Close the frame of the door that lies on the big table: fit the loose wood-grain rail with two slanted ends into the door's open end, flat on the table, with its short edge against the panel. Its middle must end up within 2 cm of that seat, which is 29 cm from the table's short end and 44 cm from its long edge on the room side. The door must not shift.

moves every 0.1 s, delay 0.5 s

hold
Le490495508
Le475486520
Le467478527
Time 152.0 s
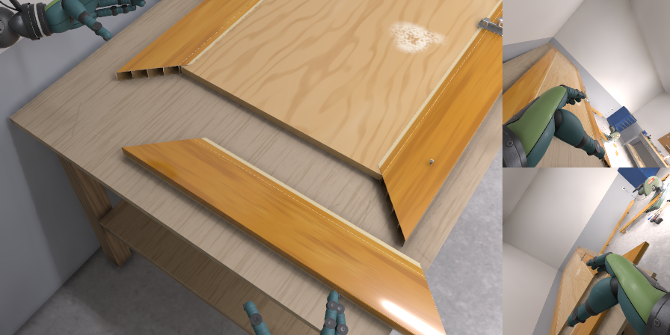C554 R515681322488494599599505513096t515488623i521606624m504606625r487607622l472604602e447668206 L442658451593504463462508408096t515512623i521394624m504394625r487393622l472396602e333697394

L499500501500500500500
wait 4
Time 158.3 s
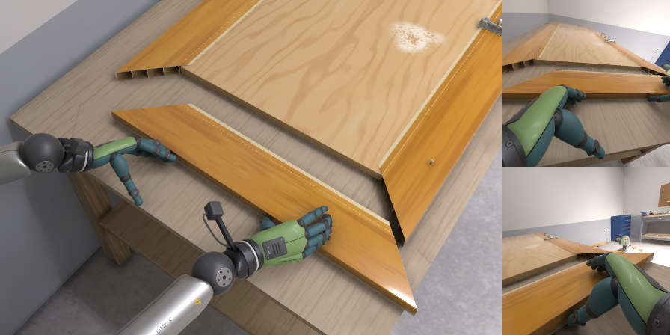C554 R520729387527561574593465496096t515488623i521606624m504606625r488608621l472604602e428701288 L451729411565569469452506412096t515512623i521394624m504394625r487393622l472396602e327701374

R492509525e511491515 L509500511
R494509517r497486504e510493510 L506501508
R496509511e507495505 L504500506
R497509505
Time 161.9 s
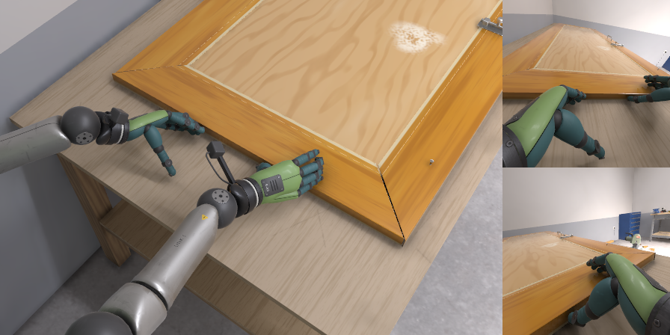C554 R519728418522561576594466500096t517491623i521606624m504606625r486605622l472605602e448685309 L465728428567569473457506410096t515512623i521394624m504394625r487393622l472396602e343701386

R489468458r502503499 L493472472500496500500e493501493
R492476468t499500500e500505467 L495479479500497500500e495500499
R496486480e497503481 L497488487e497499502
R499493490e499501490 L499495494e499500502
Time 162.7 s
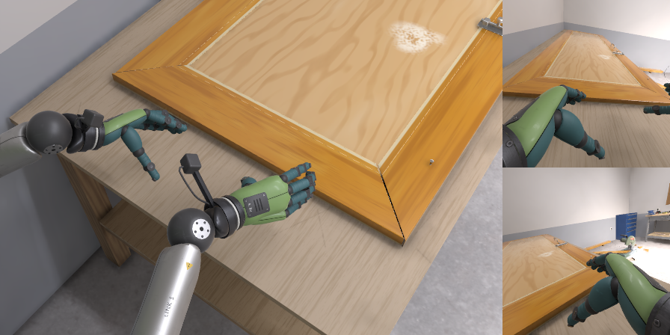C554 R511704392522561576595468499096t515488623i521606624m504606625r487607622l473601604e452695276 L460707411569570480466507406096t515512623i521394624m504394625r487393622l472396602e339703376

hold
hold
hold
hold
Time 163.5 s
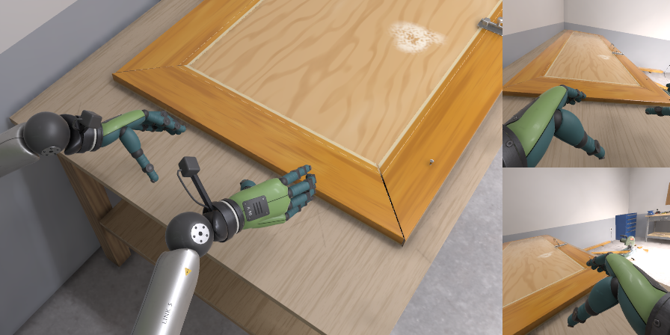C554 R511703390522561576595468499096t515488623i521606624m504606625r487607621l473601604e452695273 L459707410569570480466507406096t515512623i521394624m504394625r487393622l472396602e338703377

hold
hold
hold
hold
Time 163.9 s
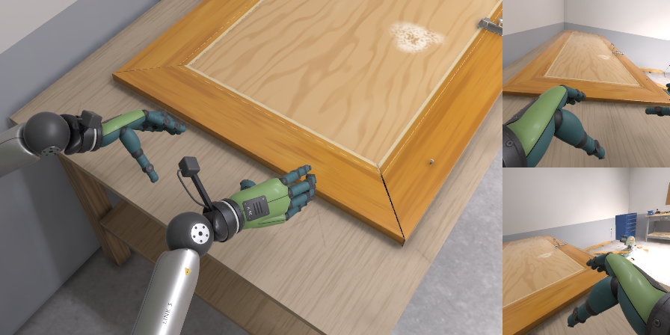C554 R511703391522561576595468499096t515488623i521606624m504606625r487607621l473601604e452695274 L459707410569570480466507406096t515512623i521394624m504394625r487393622l472396602e338703377

done
